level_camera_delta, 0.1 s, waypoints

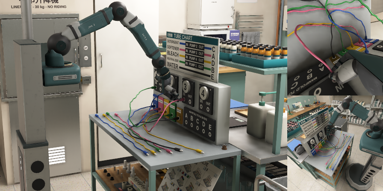R 189 529 2234, 72 62 -30, -29 68 67, 0, tips 15 35 124, 16 56 125, 7 44 69. Camera 707, 0 22 98, 100 0 0

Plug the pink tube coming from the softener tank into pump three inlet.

R499499501500501500515t500490501i499512501m499500503
